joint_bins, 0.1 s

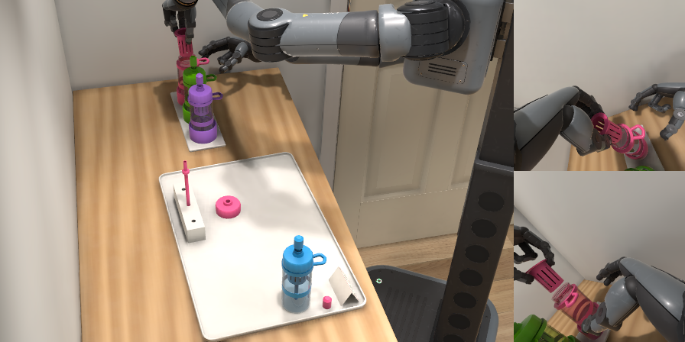R joints 8 7 -16 83 25 -12 65, 676 -99 99, 51 82 -25, 85 -52 0, 76, tips 17 1 124, 28 93 125, 6 93 125, -13 40 67. L joints 77 28 -72 65 72 -49 16, 726 -28 211, 0 1 -100, -77 64 1, 32, tips 17 -21 124, 26 -70 124, 6 -69 124, -13 -41 61. Torso joints 770. Camera -85 1511 1183, 28 -72 -64, -93 -37 0

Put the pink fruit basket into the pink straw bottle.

128 128 128 128 128 128 128 203 128 128 128 128 128 128 128 128 128 128 128 128 127 129 128 130 127 128 129 46 128 128 128 128 128 128 128 128 128 128 128 128 128
